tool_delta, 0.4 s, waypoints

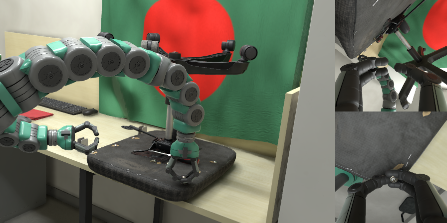R 85 518 1106, 1 100 0, 100 -1 -2, 0, tips 0 -5 129, 12 -2 130, -12 0 130. L -222 439 1271, 98 -1 22, -16 -70 70, 11, tips 0 15 130, 12 -13 131, -12 -14 131. Camera 591, 2 25 97, 100 -7 0

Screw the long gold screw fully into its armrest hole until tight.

R500499499501500575500t500507495i500498497m500494497 L500500500500500500499t500500500i500500500m500500500
